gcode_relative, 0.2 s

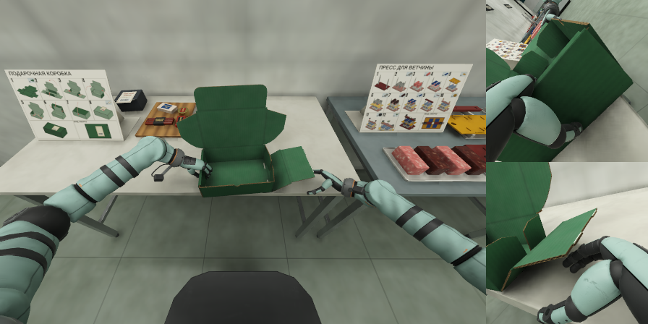R 456 -236 832, -9 88 -47, 99 12 2, 59, tips 13 4 105, 18 75 105, 4 77 105. L 496 151 821, 3 -16 -99, -9 98 -17, 5, tips 13 -33 103, 17 -50 105, 4 -51 104. Base. Head 0 43. Camera 143 -1 1347, 63 0 -78, 0 -100 0

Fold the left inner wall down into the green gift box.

T1 G91 G1 X22.3 Y22.7 Z5.6 A2.8 B1.3 C-0.5 S56.7
T1 M100 (thumb) 0.1 0.7 0.1
T1 M100 (index) 0.0 -2.2 0.2
T1 M100 (middle) 0.0 -2.1 0.1
T2 G91 G1 X0.3 Y0.1 Z-0.2 A0.0 B0.0 C0.0 S0.0
